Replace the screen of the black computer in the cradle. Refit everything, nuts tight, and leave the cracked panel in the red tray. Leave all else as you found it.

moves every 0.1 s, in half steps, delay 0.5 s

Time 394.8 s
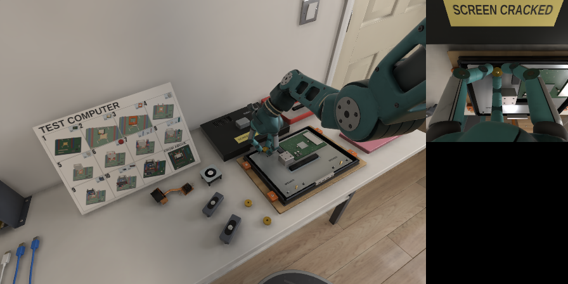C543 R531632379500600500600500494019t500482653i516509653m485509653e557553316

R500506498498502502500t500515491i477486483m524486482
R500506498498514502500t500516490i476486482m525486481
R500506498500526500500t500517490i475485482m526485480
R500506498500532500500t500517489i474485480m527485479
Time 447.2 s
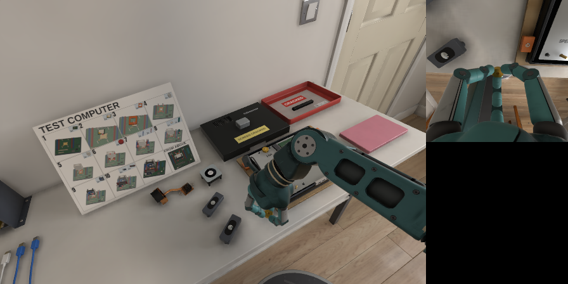C543 R521630317500600500600500499014t500485651i515508652m487507652e573560261

R529502527500538500500
R527502524502538498500
R527502524502536498500
R529500525500536500500
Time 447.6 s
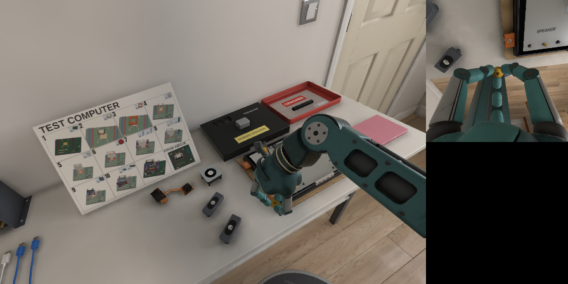C543 R526623321500600500597500477014t500485651i515508652m487507652e573559258

R529500525500538500500
R527500526500538498500
R527502526500536498500
R529502527500536500500t500520489i472485479m528486480
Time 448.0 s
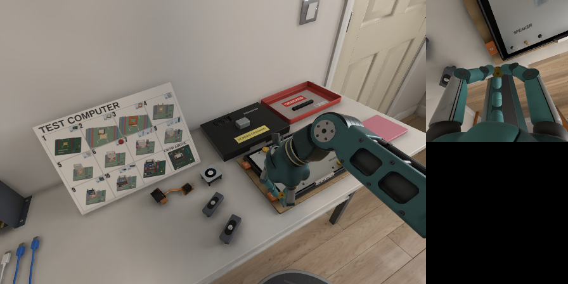C543 R532624327500600500587500451014t500485651i515508652m487507652e571559257

R529502525500536500500i472485479m528486480
R525504524500534498500i472485479m528486480
R519516516500524498500i472485480m528486480
R510528508502514498500i472485480m528486480
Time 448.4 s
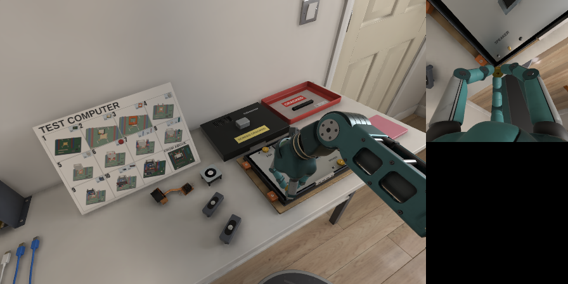C543 R538624332500600500571500429014t500485651i515508652m487507652e569559257

R505522503i472485480m528486480
R502508500500502500500i472485480m528486480
R500500500i472485480m528486480
Ri472485480m528486480
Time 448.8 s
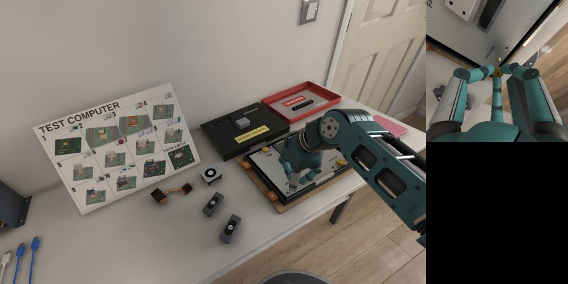C543 R543624337499600499553500415014t500485651i514508652m487507652e567560258

Ri472485480m528486480
Ri471485480m528486480
Ri471485480m528486480
R500502500i472485480m528486480
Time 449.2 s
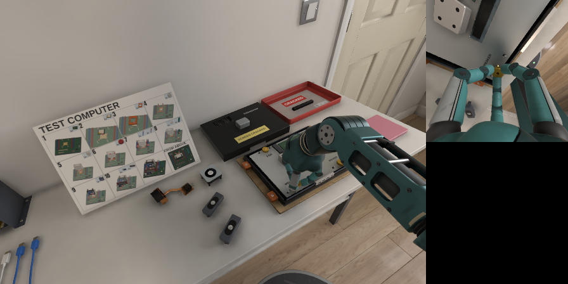C543 R545628339500600500545500411014t500485651i514508652m487507652e567560259

R500506500i472485480m528486480
R500508500i471485479m528486480
R500510500i471485479m528486480
R500510500i471485480m528486480
R500512500i472485480m528486480
R500512500i472485480m528486480
R500512500i472485480m528486480
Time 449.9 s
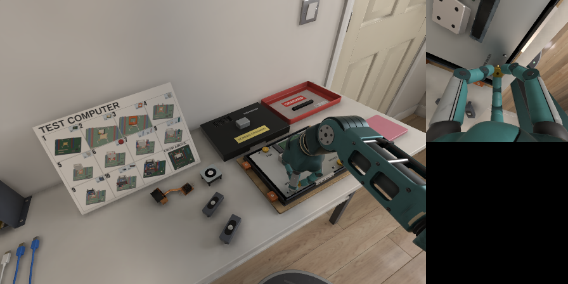C543 R545629338500600500544500410014t500485651i514508652m487507652e567560259

Ri471485479m528486480
Ri471485480m528486480
Ri471485480m528487480
Ri471485480m528487480
